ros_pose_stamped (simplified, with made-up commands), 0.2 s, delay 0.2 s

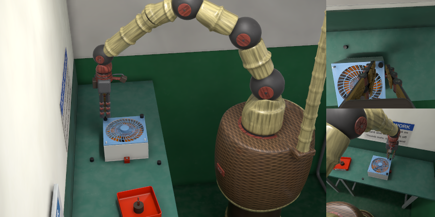R 564 -392 141, 4 -3 -100, -28 -96 2, 29. Base. Camera 962 1227 1344, -31 -75 -59, -92 38 0
pose: {position: {x: 0.5644, y: -0.3920, z: 0.1408}, orientation: {x: 0.990, y: -0.139, z: 0.021, w: 0.012}}
gripper: {position: 0.0289}
base: {forward: 0.0000, left: 0.0000, turn_left: 0.000}

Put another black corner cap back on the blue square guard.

pose: {position: {x: 0.6022, y: -0.3455, z: 0.1450}, orientation: {x: 0.990, y: -0.139, z: 0.020, w: 0.012}}
